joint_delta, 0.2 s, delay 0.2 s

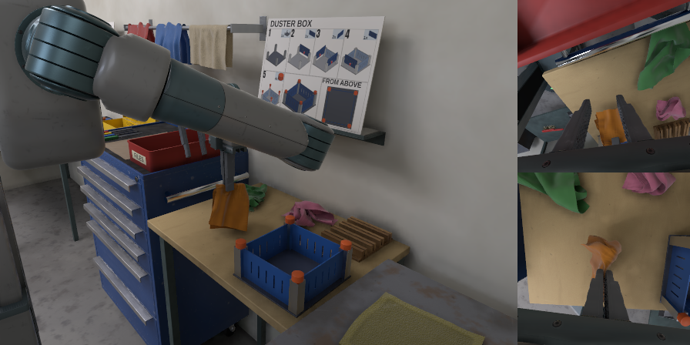R joints 65 12 -82 109 67 -99 91, 478 39 998, 1 0 -100, 3 -100 0, 3. L joints 94 64 -115 119 -80 52 -48, 484 260 1041, -3 -42 -91, 100 -8 0, 45. Torso joints 876. Base. Camera -32 -847 1428, 54 77 -36, 82 -57 1

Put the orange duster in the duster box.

R538569498578551503476502 L499500500500499499500500 T501 B500500500
